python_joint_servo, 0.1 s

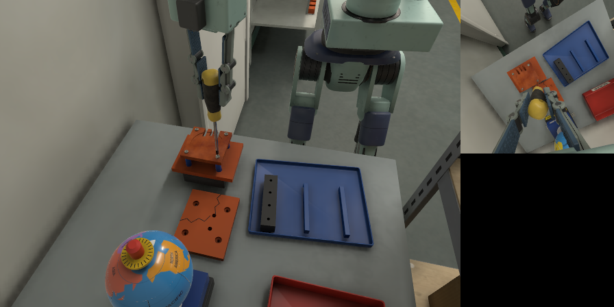R joints 76 52 69 80 -49 80 -166, 480 -342 269, 1 -1 -100, 34 94 -1, 32. Torso joints 396. Base. Camera 902 -241 589, -65 -12 -75, -14 99 -3
arm.servo_j([1.319, 0.904, 1.209, 1.392, -0.850, 1.396, -2.904])
arm.gripper.move(0.032)
torso.move(0.396)
base.move(0.000, 0.000, 0.000)

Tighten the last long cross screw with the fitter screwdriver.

arm.servo_j([1.319, 0.905, 1.206, 1.395, -0.851, 1.391, -2.900])
arm.gripper.move(0.023)
